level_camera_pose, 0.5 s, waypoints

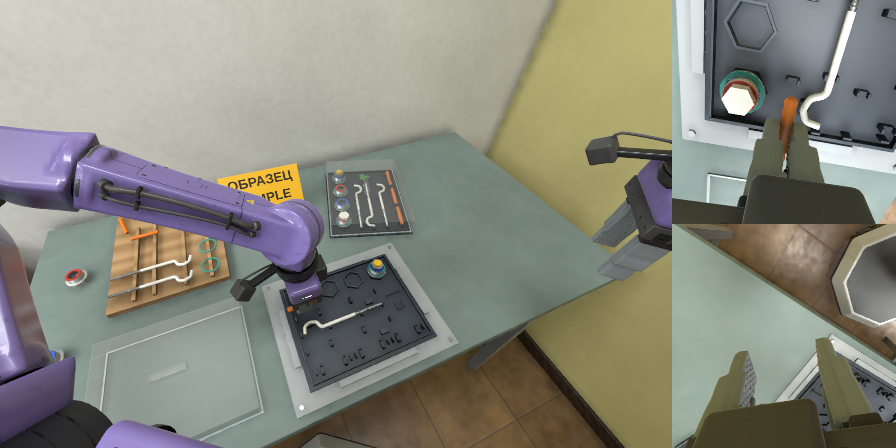R 377 323 237, 0 100 0, -41 0 -91, 50. L -63 507 257, -1 100 1, 38 1 -93, 9. Base. Camera 1433, 0 74 67, 100 0 0
R594581309500600500459500409050 L484627314499600501538501407009 B500500500

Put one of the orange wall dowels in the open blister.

L499633291500600500538500407000
